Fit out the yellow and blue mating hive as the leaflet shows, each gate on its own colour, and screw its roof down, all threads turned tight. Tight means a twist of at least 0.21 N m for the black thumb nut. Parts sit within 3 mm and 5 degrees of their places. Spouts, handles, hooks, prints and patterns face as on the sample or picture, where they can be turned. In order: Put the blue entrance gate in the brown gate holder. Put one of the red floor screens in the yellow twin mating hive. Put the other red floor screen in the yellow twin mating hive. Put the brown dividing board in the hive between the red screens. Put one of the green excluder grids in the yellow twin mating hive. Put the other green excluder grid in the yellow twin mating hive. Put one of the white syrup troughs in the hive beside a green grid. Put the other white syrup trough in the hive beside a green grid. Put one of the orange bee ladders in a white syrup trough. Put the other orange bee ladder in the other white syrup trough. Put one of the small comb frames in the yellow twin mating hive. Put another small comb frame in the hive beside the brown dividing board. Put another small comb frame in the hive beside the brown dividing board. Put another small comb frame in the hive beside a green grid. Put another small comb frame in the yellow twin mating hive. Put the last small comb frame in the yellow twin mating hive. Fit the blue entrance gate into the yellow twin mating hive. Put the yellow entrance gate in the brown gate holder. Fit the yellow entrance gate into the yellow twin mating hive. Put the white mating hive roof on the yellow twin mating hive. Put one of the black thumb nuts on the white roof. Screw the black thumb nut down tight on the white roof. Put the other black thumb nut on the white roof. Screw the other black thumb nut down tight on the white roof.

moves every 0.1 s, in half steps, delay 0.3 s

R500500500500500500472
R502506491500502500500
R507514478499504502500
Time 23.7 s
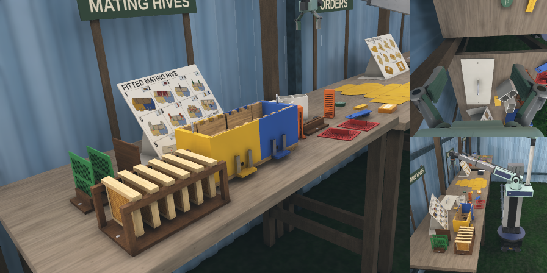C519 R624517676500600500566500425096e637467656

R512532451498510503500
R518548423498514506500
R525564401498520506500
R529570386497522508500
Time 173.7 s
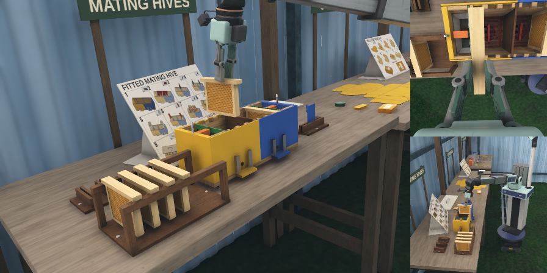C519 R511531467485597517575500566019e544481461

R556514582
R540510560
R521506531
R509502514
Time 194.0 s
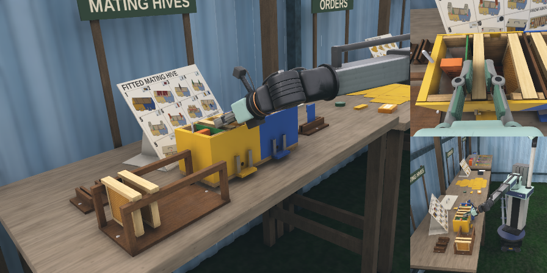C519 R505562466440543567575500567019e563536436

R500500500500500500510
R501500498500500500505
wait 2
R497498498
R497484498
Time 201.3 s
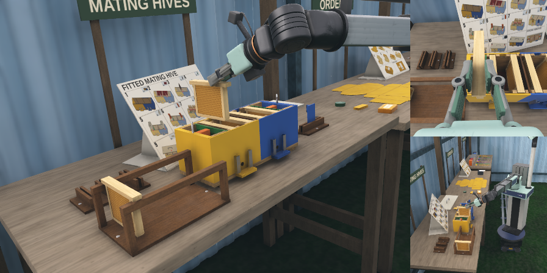C519 R505531454439545566573501568019e562508424

R518510539
hold
hold
hold
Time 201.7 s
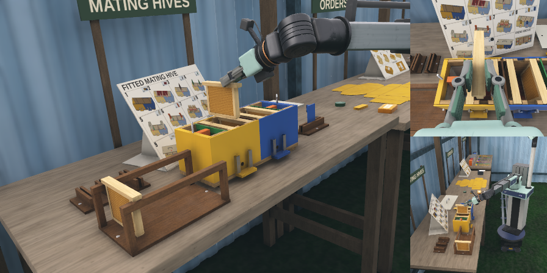C519 R512535470439545565573501568019e570512439

hold
R500512500
R500526500
R500544500
R500558500
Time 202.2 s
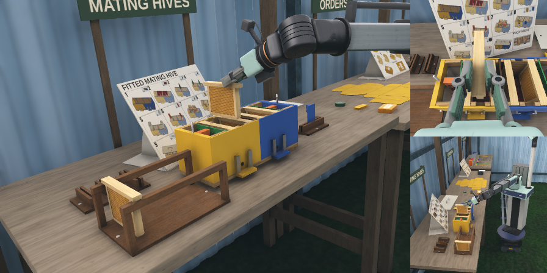C519 R513535471439545566573500568019e571512441

R500564500
R500566500
R500568500
R500566500
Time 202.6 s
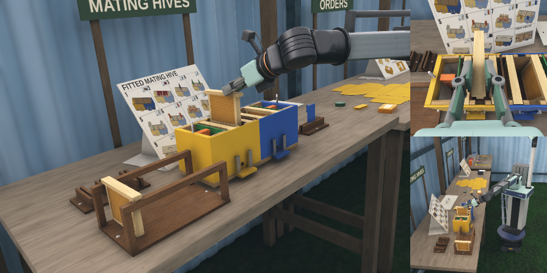C519 R513543471439545566574500568019e571518441

R500562500
R500556500
R501544498
R500532500
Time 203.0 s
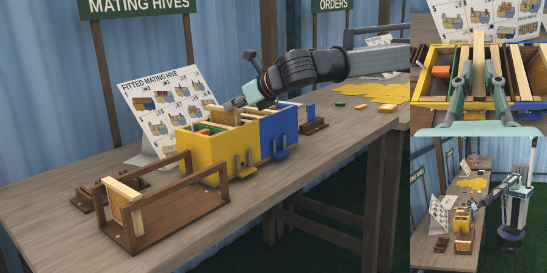C519 R513554471439545566573500568019e571527441

R500522500
R500518500
R500514500
hold
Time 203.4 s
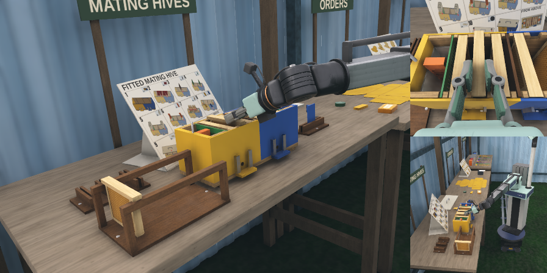C519 R513561471439545566573500568019e571535441

hold
hold
R500500500500500500510
R500500500500500500504
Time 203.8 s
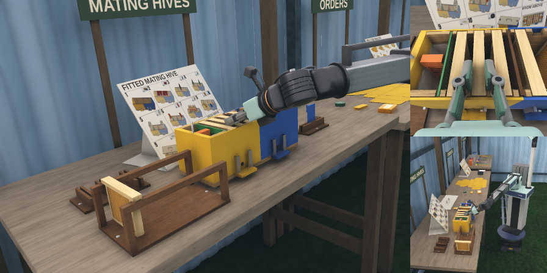C519 R513563471439544566573500568019e571537441

hold
hold
R500492500
R500478500
R496462495
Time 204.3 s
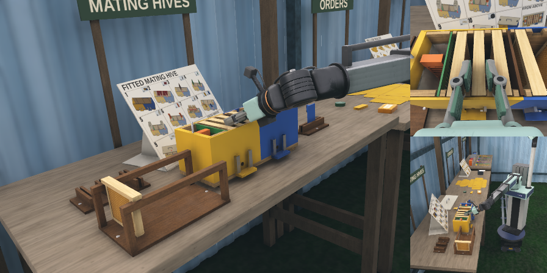C519 R513563471439544566573500568023e571537441

R491450486500498500500
R477456465498494499519
R458472440498488499500
R440492417498484496500
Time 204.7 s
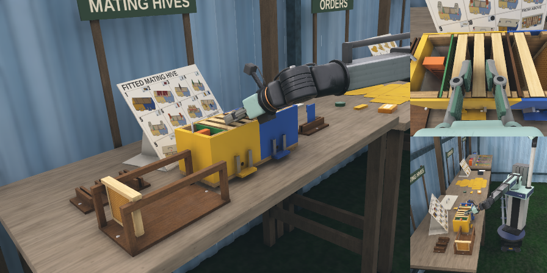C519 R513559471439544566573500568023e571532441

R429504401500480497500
R425508393498480499500
R423510389498480499500
R422512388498478499500
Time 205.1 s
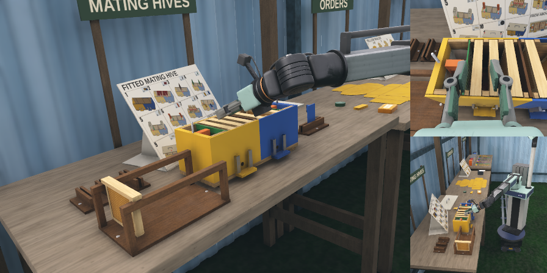C519 R507555463436546562570500572043e567529436

R422514388498478499500
R423514389498478499500
R423514389500478500500
R423514389500478500500
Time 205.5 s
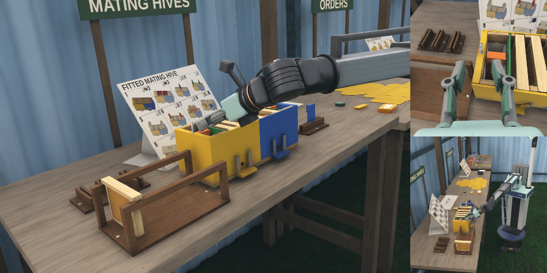C519 R494556445430547554561500579042e557530423

R422516391500478503500
R423516389500480503500
R425516388500478503500
R425514390502480504500
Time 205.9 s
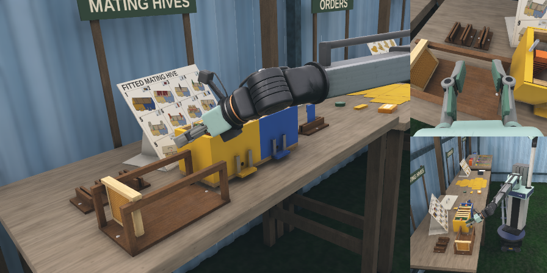C519 R481559426424547545551500586042e548531411

R427514394502480504500
R436512406502482504500
R450510430500486503500
R468506456
